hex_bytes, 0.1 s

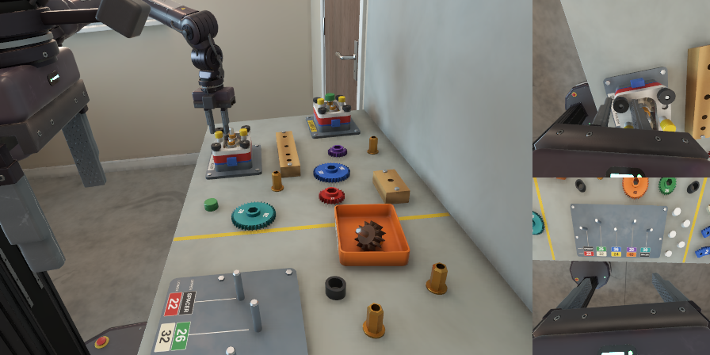R -180 156 254, 0 100 0, 14 0 -99, 110. L -175 384 996, 0 100 0, 97 0 -25, 34. Base. Camera 470, -4 49 87, 100 9 0

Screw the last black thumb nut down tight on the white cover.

80080080080080080000080280280580180253BB1B800800800
